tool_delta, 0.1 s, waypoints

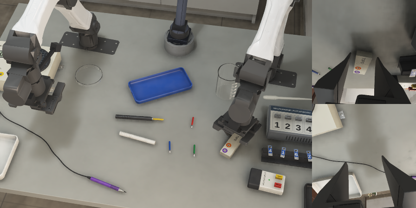R -310 1100 926, 2 100 8, 97 0 -23, 75. L 235 1201 851, -18 95 -25, 82 1 -58, 55. Camera 1217, 0 78 63, 100 0 0

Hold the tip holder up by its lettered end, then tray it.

L499500502500500500500
